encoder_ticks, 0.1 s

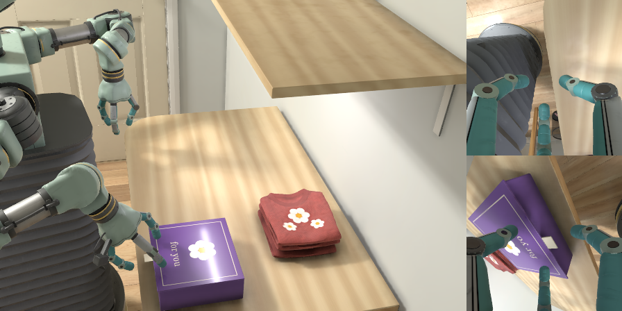R joints 104 125 -97 140 -129 85 62, 254 -513 77, 50 -9 -86, -28 93 -25, 84, tips 0 -50 146, 43 25 147, -43 25 147. L joints 90 16 -80 129 -125 120 81, 319 22 95, 0 0 -100, 99 15 0, 50, tips 0 33 147, 28 -17 146, -29 -17 147. Torso joints 242. Base. Camera 61 -1327 890, 36 75 -56, 91 -41 4
3228,3470,950,3638,578,3014,2748,84,0,-50,146,43,25,147,-43,25,147,3074,2229,1134,3516,627,3417,2970,50,0,33,147,28,-17,146,-29,-17,147,242,0,0,2048

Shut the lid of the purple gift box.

3225,3473,962,3642,584,3022,2745,89,0,-54,146,47,27,147,-47,27,147,3074,2229,1134,3517,627,3417,2970,55,0,37,147,32,-19,146,-32,-19,147,242,0,0,2048
